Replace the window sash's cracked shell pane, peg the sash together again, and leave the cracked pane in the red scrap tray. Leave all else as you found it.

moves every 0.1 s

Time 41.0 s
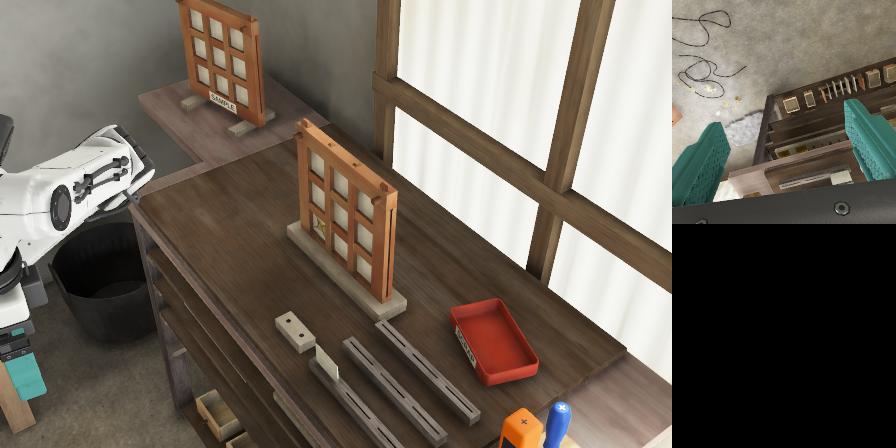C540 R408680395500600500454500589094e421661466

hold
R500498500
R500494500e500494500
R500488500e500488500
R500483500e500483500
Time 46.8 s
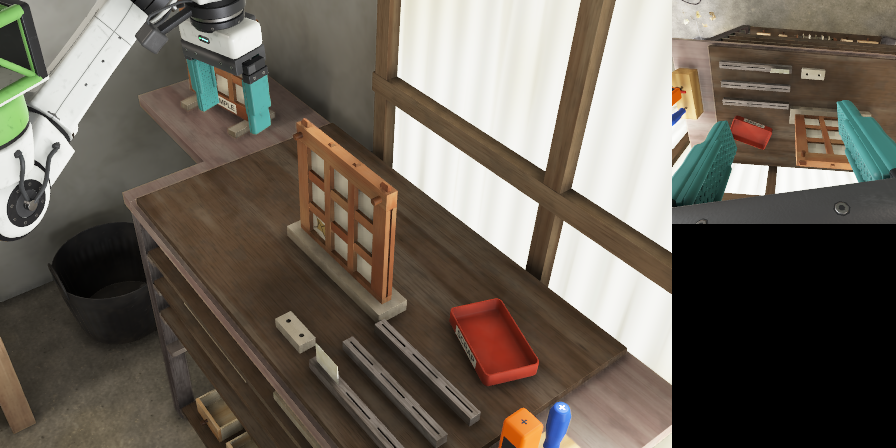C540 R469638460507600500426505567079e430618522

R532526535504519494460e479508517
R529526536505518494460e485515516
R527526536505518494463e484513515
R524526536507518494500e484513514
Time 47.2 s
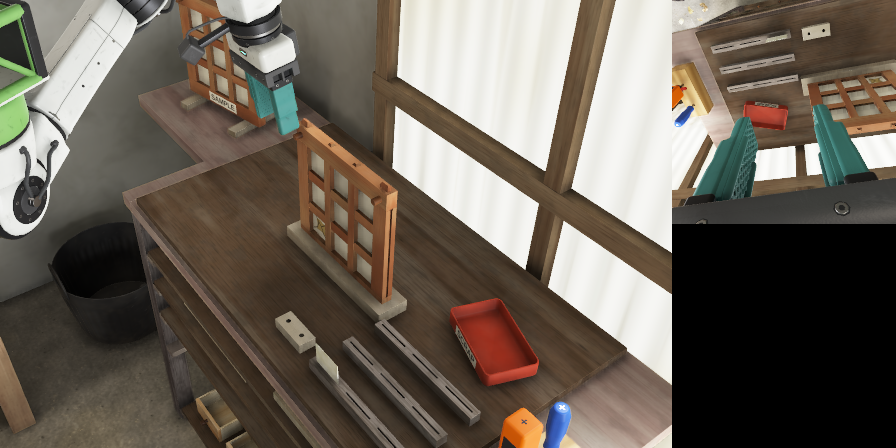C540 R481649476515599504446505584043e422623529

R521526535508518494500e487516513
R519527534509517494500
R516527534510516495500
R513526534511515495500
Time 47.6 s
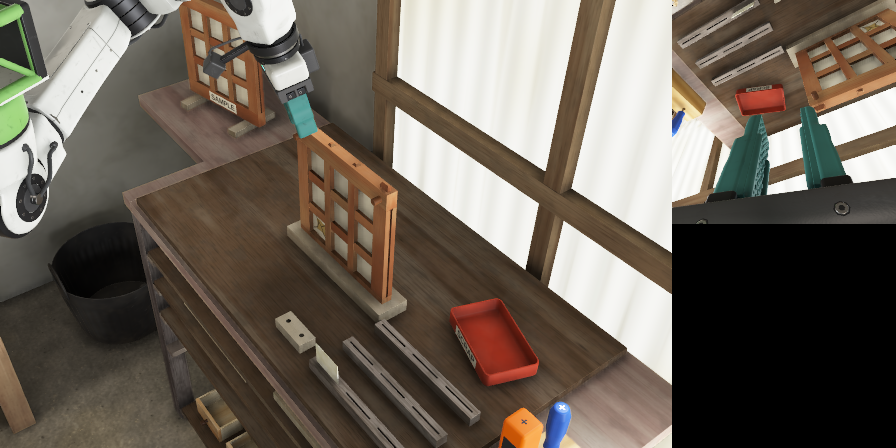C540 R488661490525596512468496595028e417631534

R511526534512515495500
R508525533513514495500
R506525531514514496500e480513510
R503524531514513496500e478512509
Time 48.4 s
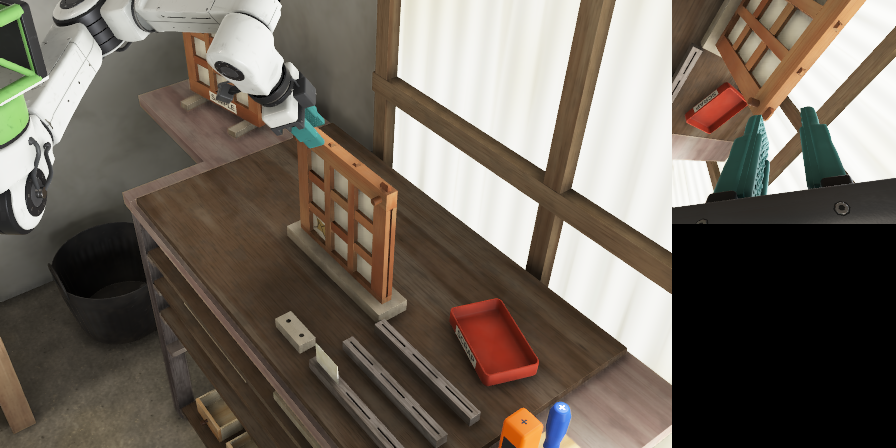C540 R491680515544583535500461592028e400644543

R494522527516510496500e474520506
R493521527516509496500
R491520526517509495500
R490519524517509495500
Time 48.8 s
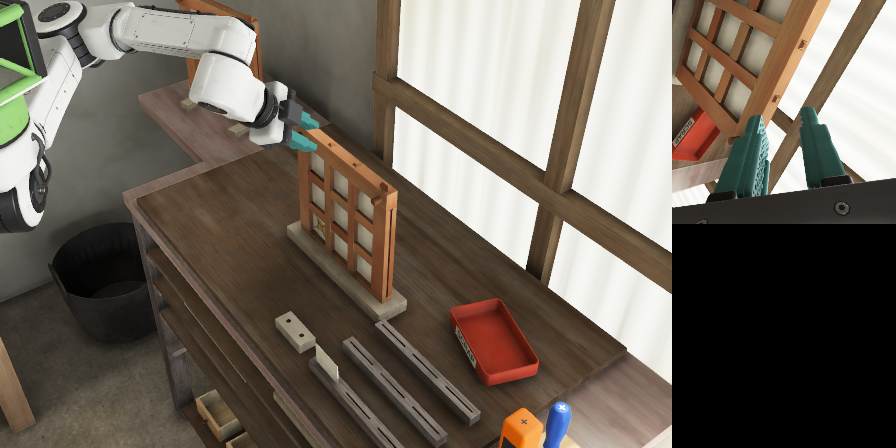C540 R489689526555570546509440580028e388651545

R489519524517508495500
R488519523517507495500
R486519522518507495500
R485518521518507495500e460551493
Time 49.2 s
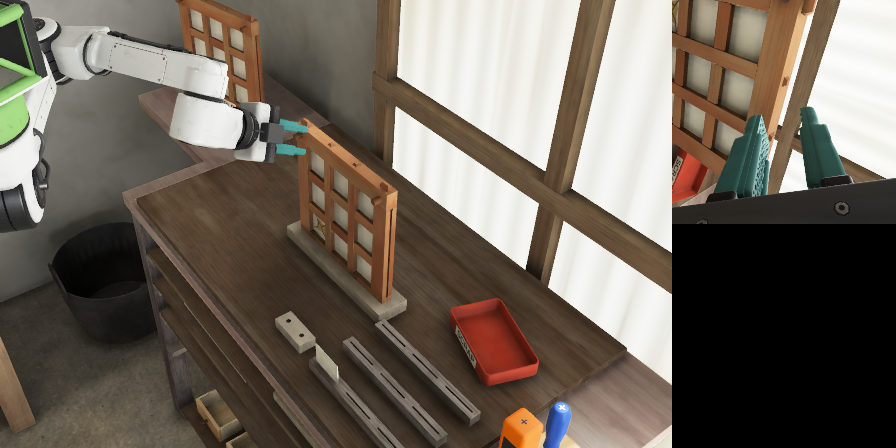C540 R483698537566550556512419558028e374658544

R485517521518506495500e457558490
R484516521518506494500
R483515519518506494500
R482516519518505494500
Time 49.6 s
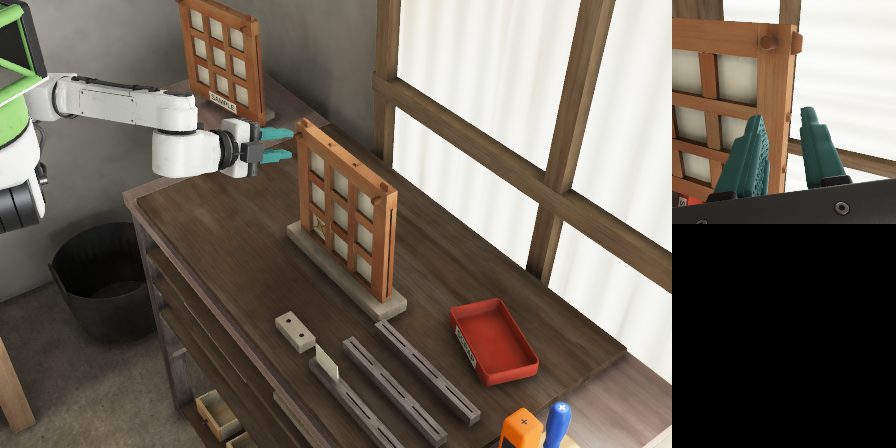C540 R476705546574529560509406534028e356676539

R481516518518505494500
R481515518518505494500
R481514517518505494500
R483513515516504495500
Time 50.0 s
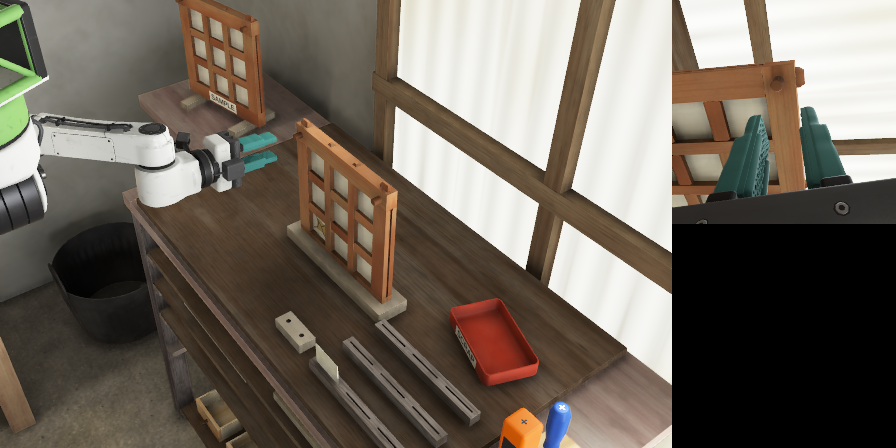C540 R468712553580507559502400509028e340688529

R486510511512503496500
R492506506507502498500
hold
hold
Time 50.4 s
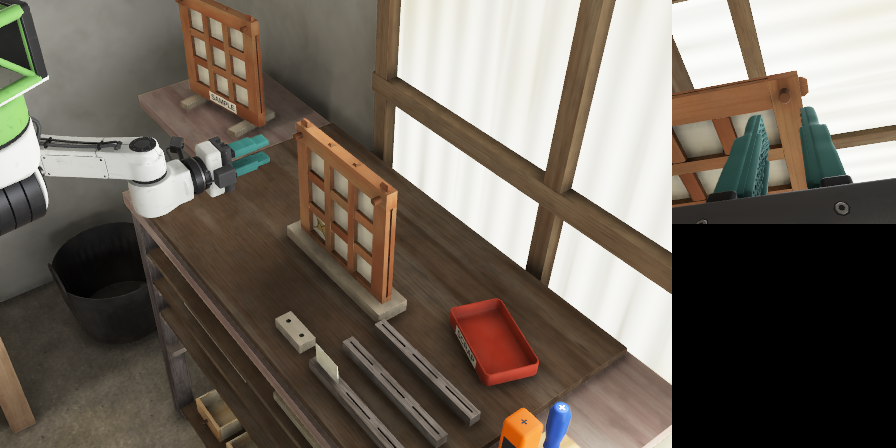C540 R465714555582500558500400500028e334695522

hold
R507499504
R515499509
R521499513
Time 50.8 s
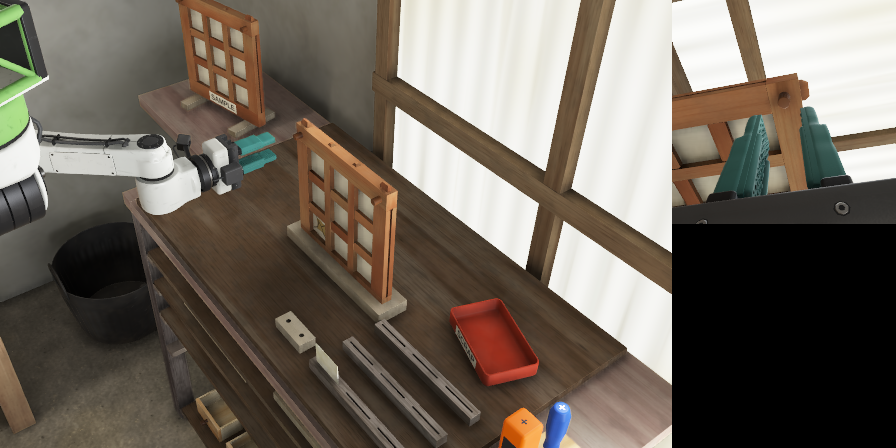C540 R470714558582500558500400500028e337695524

R523499514e524497516
R523499515e525497515
R521499514e522498512
R518499512e519499509
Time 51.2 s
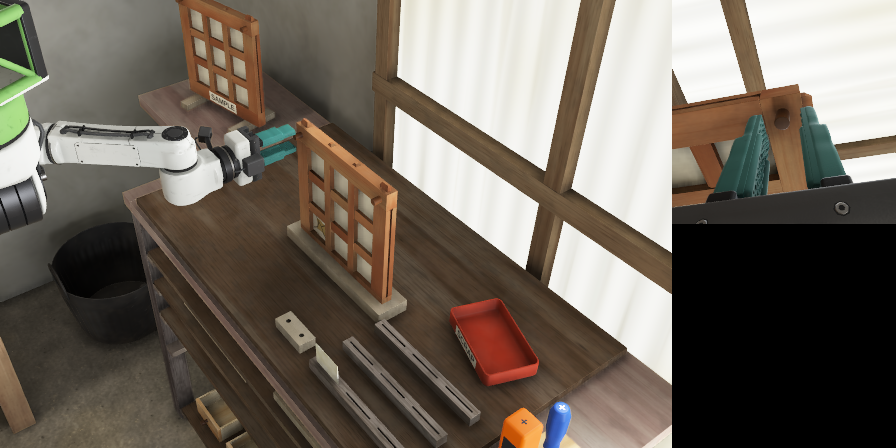C540 R479714564582500558500400500028e347695530

R514500510e515499507
R508500506e509500504
Re503499502
R500499500
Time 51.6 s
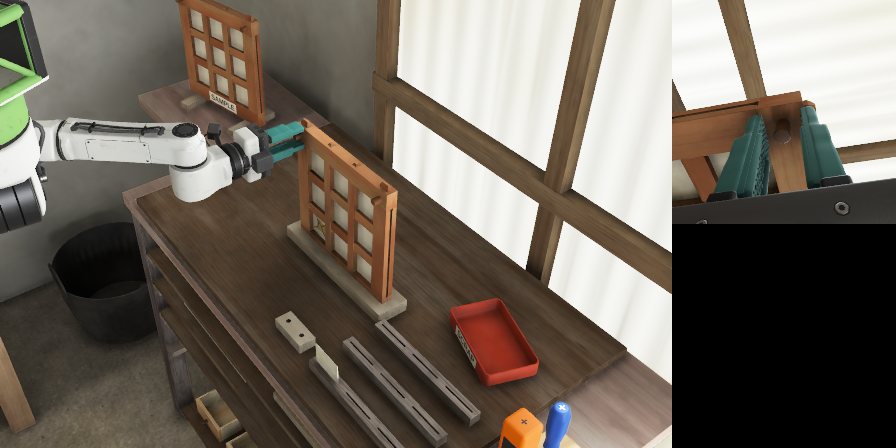C540 R482714566582500558500400500028e351694532

hold
hold
R500500499500499500472
hold
R500500499500500500500
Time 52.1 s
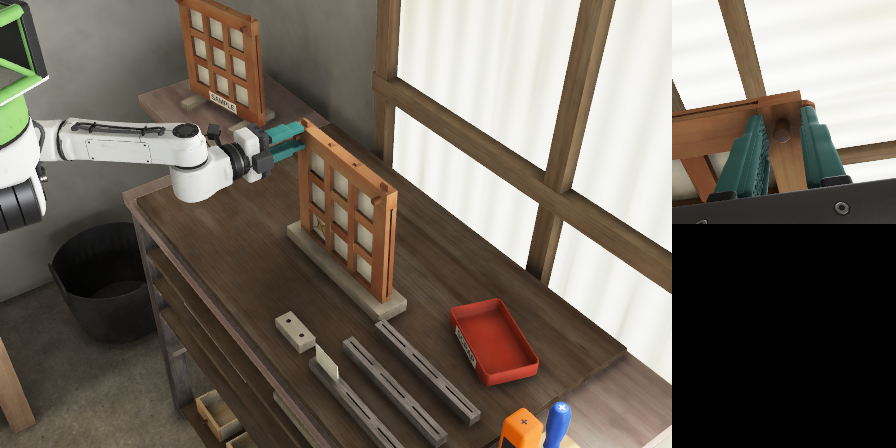C540 R482714566581500558500400500028e351694532

hold
hold
hold
R500499500
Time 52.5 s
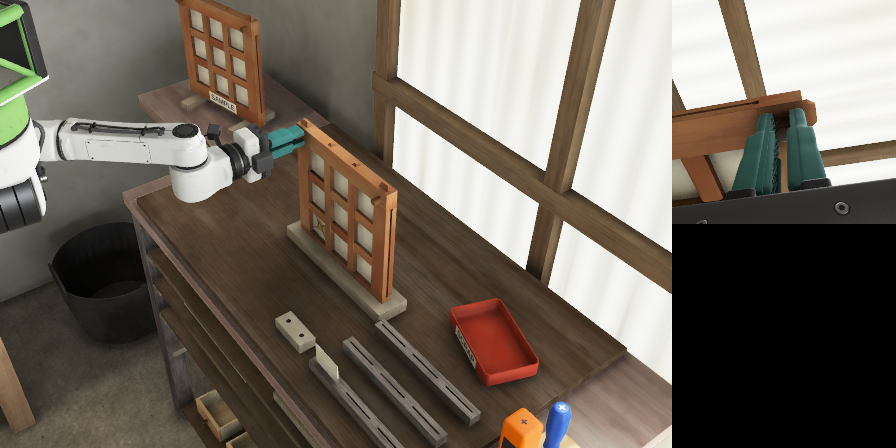C540 R482714566581500558500400500011e351694532

hold
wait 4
R500499500
hold
hold
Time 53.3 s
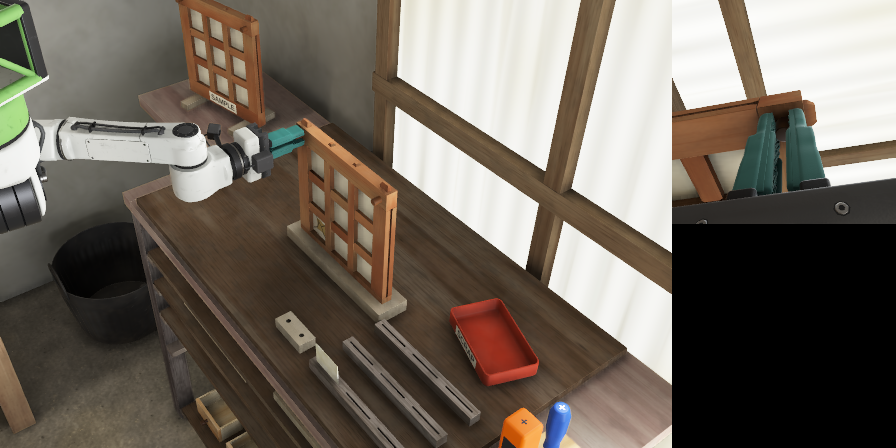C540 R482714566581500558500400500011e351694532

R493499496
R486499491
R481499487
R480500485
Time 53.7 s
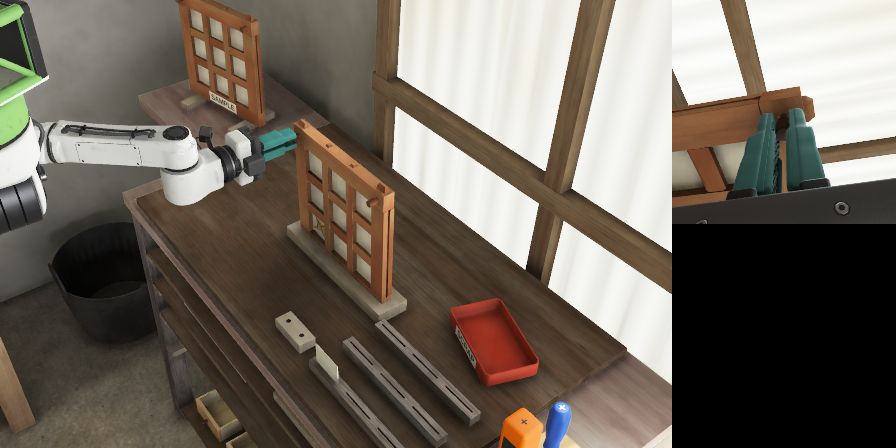C540 R477714563581500558500400500011e346695530

R483503483498500503500
R487509481496500506500
R495515479493500510500
R501521478490500514500
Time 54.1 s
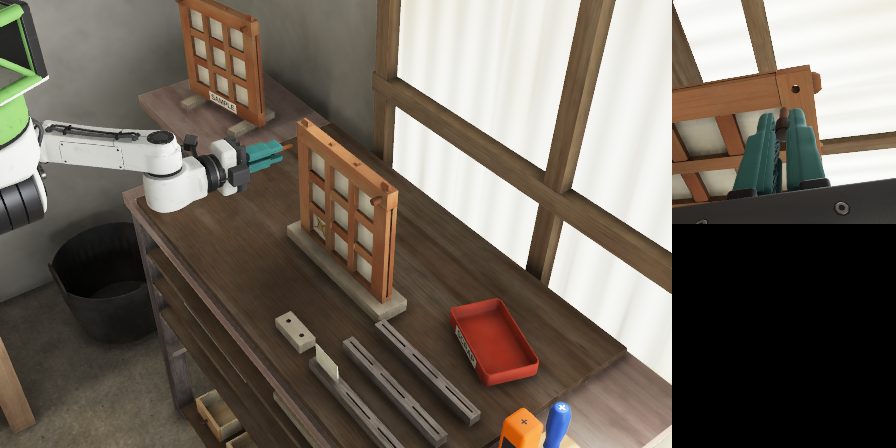C540 R472717555581510558508400506011e342690529

R505523477488500516500
R504523476488500516500e529466522
R504523476489500516500e531470520
R504523477489500517500
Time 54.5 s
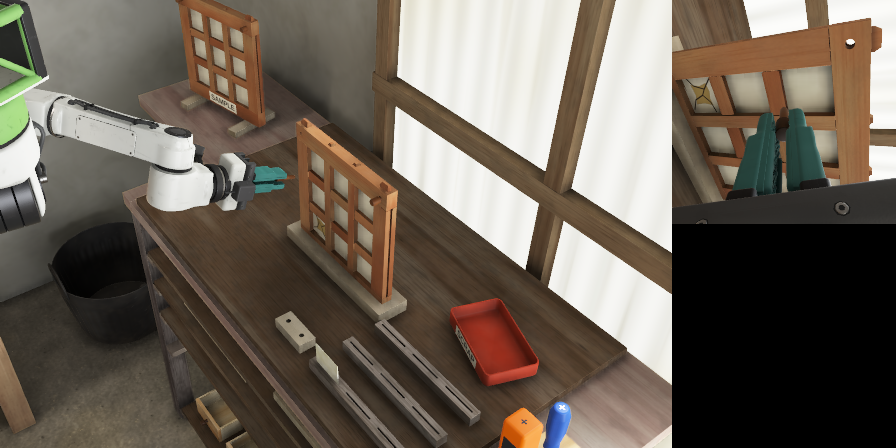C540 R473727545576537554530407522011e353677538

R503523477488500517500
R503522476488500516500
R503522476488500516500
R503523476489500516500
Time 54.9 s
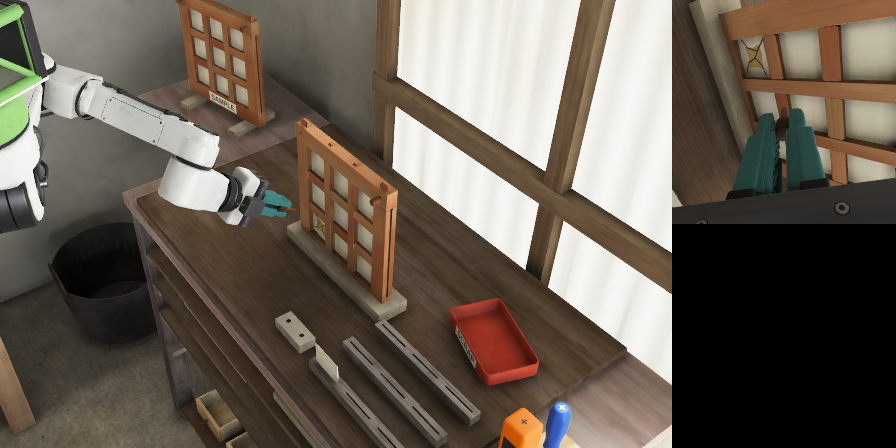C540 R474735536566559547548419534011e367670543

R502522476489500516500
R502522475488500516500
R502521475488500516500
R502521475488500516500
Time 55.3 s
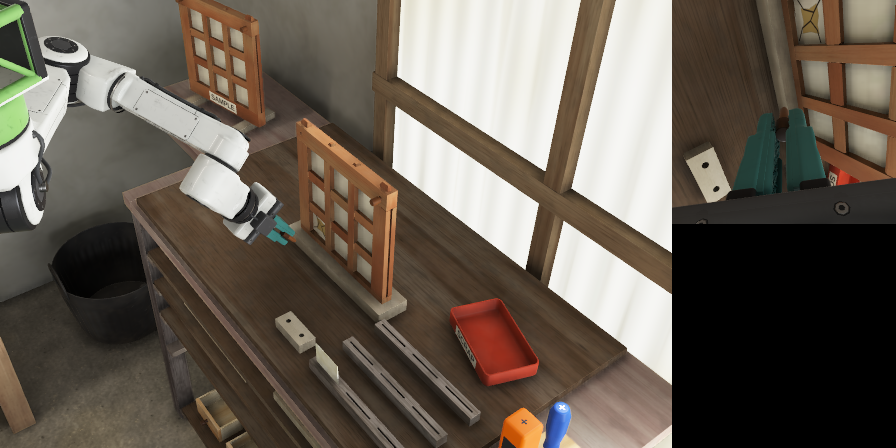C540 R475746525547581534566442548011e382667545

R501521475488500516500
R501521474489500516500
R501520474489500516500e533506497
R501520474488500516500e531507496
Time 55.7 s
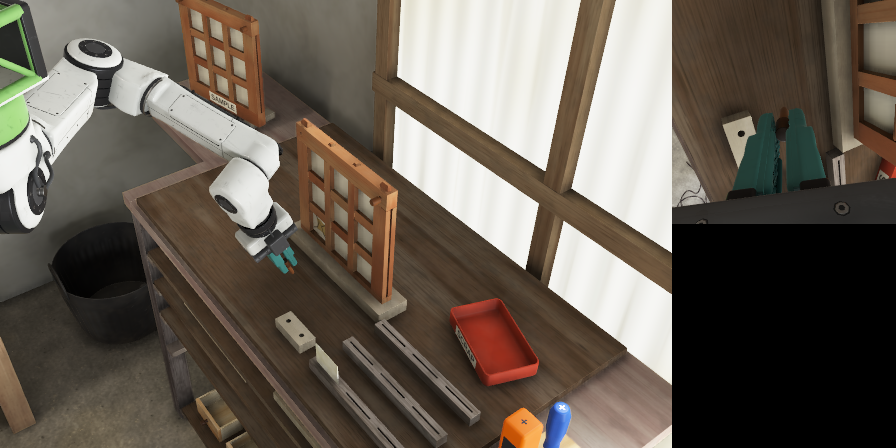C540 R476755514527594520577467555011e396668544

R501520475488500516500
R501519476489500515500
R501516478490501513500
R500512483492500510500
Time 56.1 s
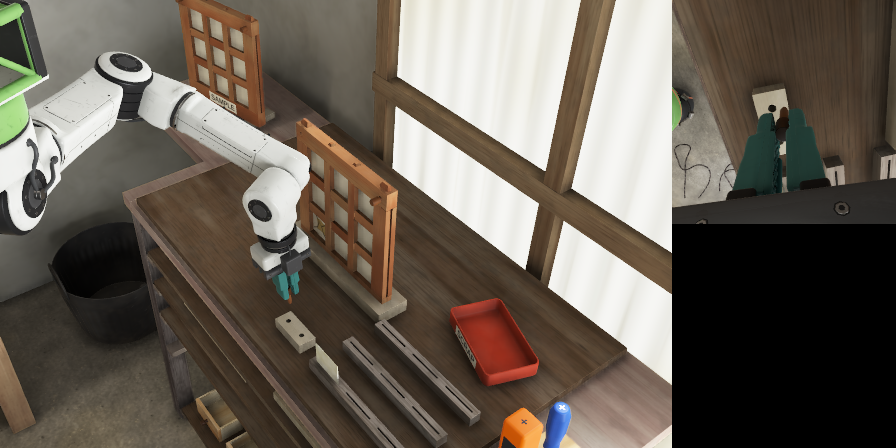C540 R476763504506600504581493558011e407674542

R500507490496500506500
hold
hold
hold
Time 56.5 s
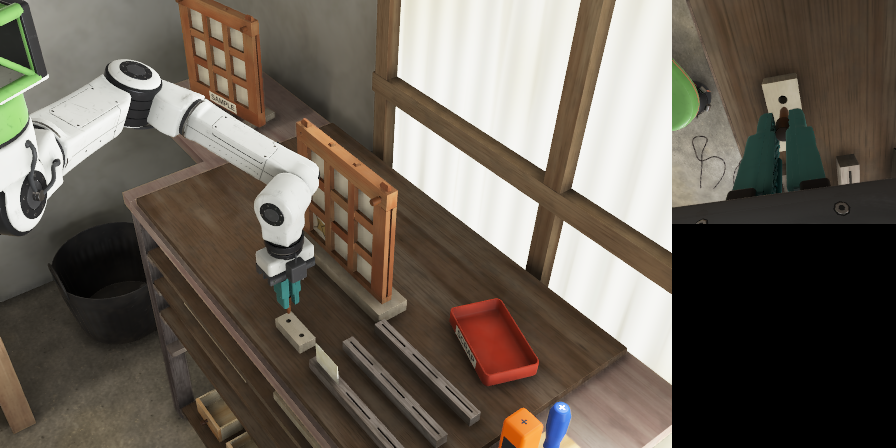C540 R476764502500600500581500558011e410676541

R499507500
R499513500
R499517500
R500515500
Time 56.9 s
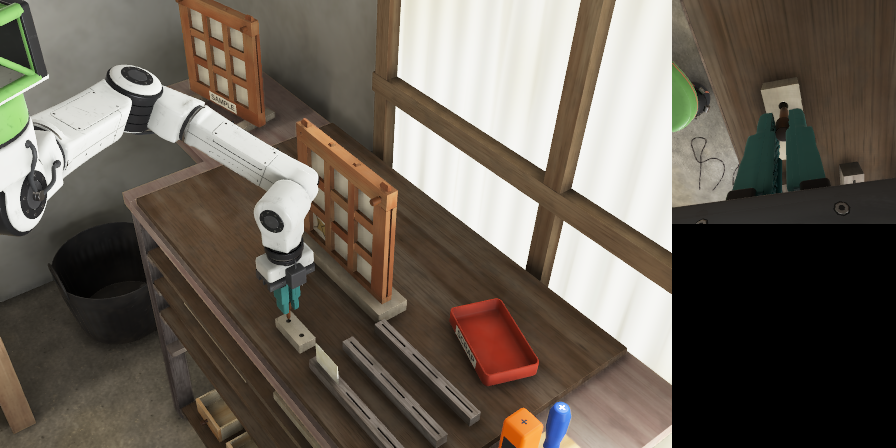C540 R476769502500600500581500558011e410679540

R500514500
R500512500e503505498
R500508499
hold
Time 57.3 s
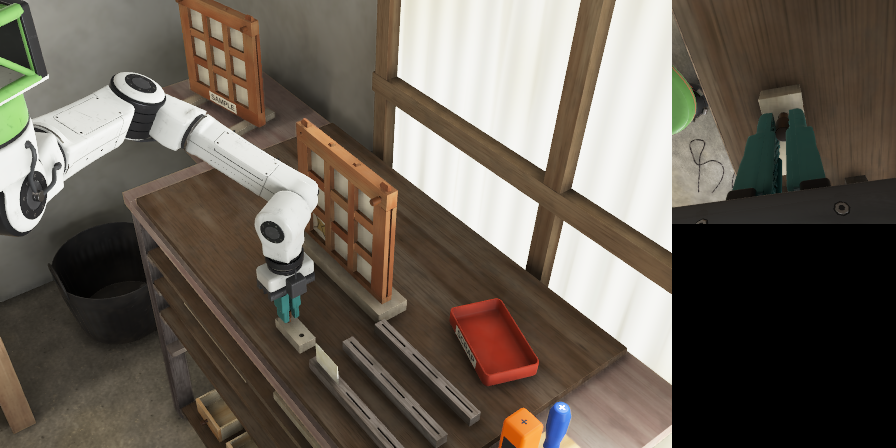C540 R476774502500600500581500558011e411681539

hold
hold
R500499500500500500517
hold
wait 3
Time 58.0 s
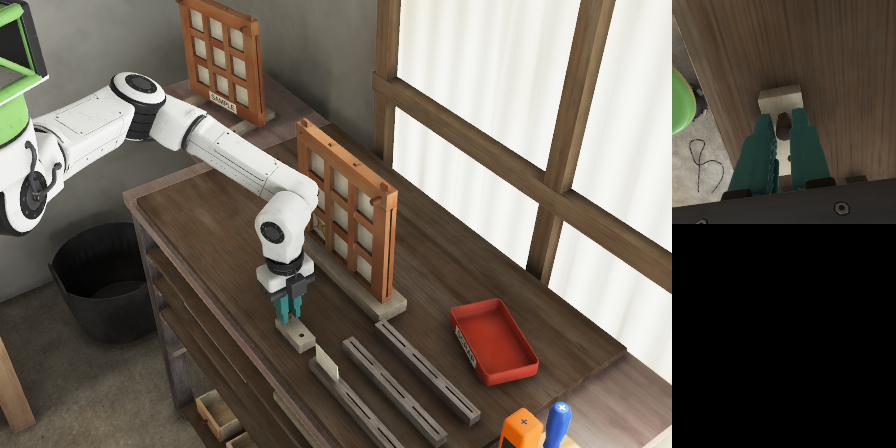C540 R476774502500600500581500558015e411681539

hold
hold
hold
hold
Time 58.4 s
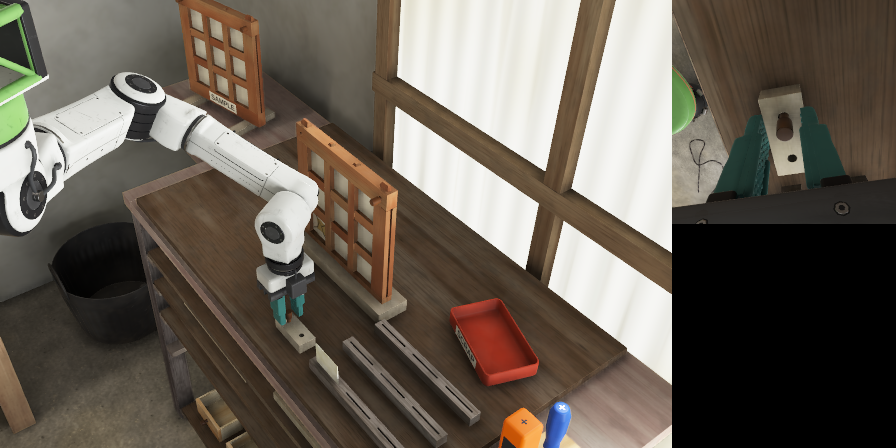C540 R476774502500600500581500558028e411681539

hold
hold
hold
hold
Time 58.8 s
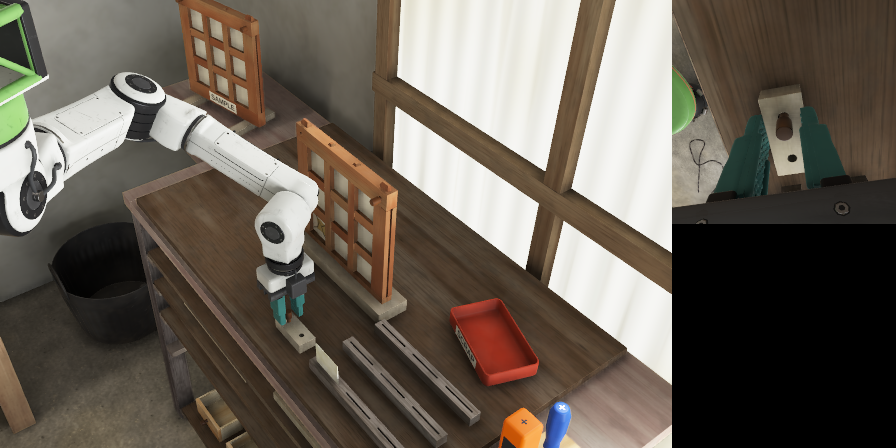C540 R476774502500600500581500558028e411681539

hold
R500490500
R501479500
R504471501503500496500
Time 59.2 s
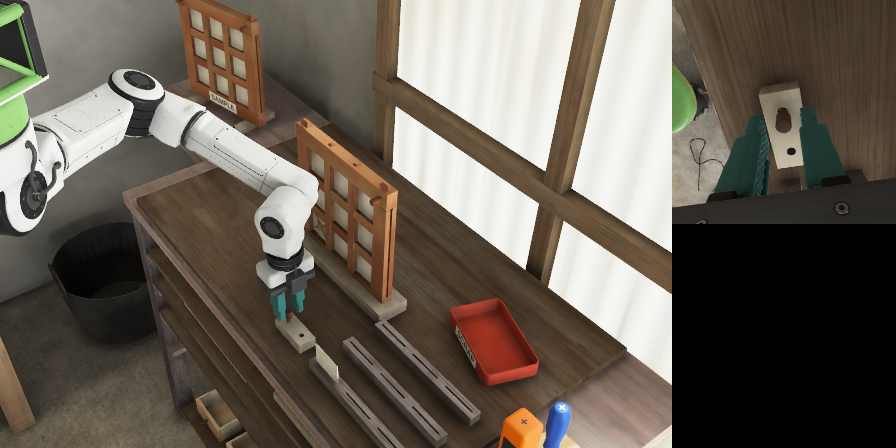C540 R476770502500600500581500558028e410679540

R508469502506500491500
R512472503509500487500e496478505
R515477504511500485500e499482503
R517479504512500484500e501484502
